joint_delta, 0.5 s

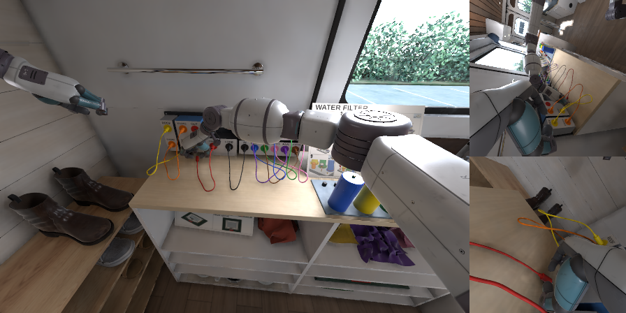R joints 125 14 -96 73 100 -45 -43, 872 179 17, 31 0 -95, -3 100 -1, 14, tips 24 34 133, 26 82 135, 9 54 93. L joints 137 79 -82 98 124 -64 -91, 746 437 281, 65 -5 -76, 8 100 0, 13, tips 24 -35 133, 26 -82 135, 9 -54 93. Torso joints 289. Base. Head 0 35. Camera 263 0 455, 81 0 -58, 0 -100 0

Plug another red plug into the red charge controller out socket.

R471477522433564446455499t501500500i500500500m500500500 L500500500499501500499501t501500500i500501500m500500500 B500500500
